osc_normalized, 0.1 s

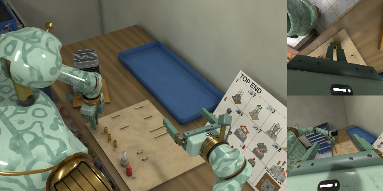R 423 -200 389, 24 97 -7, 97 -24 -9, 110. L 401 264 39, -1 0 -100, 86 52 0, 11. Base. Camera -153 -722 1109, 49 60 -64, 77 -64 -1

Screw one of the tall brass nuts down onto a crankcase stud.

[0.000, 0.000, 0.000, 0.000, 0.000, 0.000, -1.00, 0.023, 0.032, 0.100, 0.001, -0.001, 0.174, 1.00, 0.000, 0.000, 0.000]
